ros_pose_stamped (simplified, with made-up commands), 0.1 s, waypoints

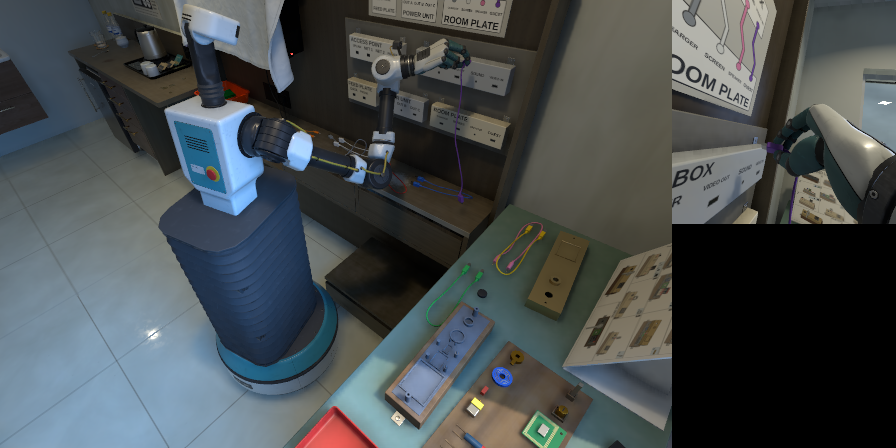R 473 -559 1244, 46 -80 -39, -16 -51 85, 4, tips 15 36 124, 24 55 126, 6 55 125, -10 43 56, -22 42 51. Base. Camera -636 -777 1643, 62 39 -68, 47 -88 -7
pose: {position: {x: 0.4725, y: -0.5591, z: 1.2445}, orientation: {x: 0.833, y: 0.050, z: 0.245, w: 0.495}}
gripper: {position: 0.0038}
thumb: {thumb_x: 0.0149, thumb_y: 0.0365, thumb_z: 0.1236}
index: {index_x: 0.0237, index_y: 0.0552, index_z: 0.1256}
middle: {middle_x: 0.0060, middle_y: 0.0553, middle_z: 0.1247}
ring: {ring_x: -0.0100, ring_y: 0.0433, ring_z: 0.0557}
little: {little_x: -0.0218, little_y: 0.0416, little_z: 0.0510}
base: {forward: 0.0000, left: 0.0000, turn_left: 0.000}

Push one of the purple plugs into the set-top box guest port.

pose: {position: {x: 0.4581, y: -0.5785, z: 1.2226}, orientation: {x: 0.792, y: 0.034, z: 0.202, w: 0.575}}
gripper: {position: 0.0000}
thumb: {thumb_x: 0.0174, thumb_y: 0.0564, thumb_z: 0.1155}
index: {index_x: 0.0218, index_y: 0.0449, index_z: 0.1213}
middle: {middle_x: 0.0051, middle_y: 0.0455, middle_z: 0.1197}
ring: {ring_x: -0.0102, ring_y: 0.0436, ring_z: 0.0555}
little: {little_x: -0.0211, little_y: 0.0408, little_z: 0.0517}
base: {forward: -0.0003, left: -0.0006, turn_left: 0.000}
